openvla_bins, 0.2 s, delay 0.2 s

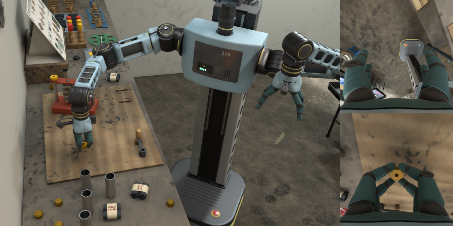R -333 119 1455, -7 81 58, -40 -56 73, 4, tips 19 -9 130, 19 12 130, -19 11 130, -19 -11 130. L 356 -16 1222, -6 80 59, -92 -28 29, 112, tips 19 66 131, 19 -66 131, -19 -66 131, -19 66 131. Base. Camera 1051, 6 -81 -59

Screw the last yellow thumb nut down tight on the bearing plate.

125 94 147 132 83 97 0 128 128 128 128 128 128 128 128 128 128 128 128 128 128 128 128 128 128 255 128 128 128 128 128 128 128 128 128 128 128 128 128 128 128
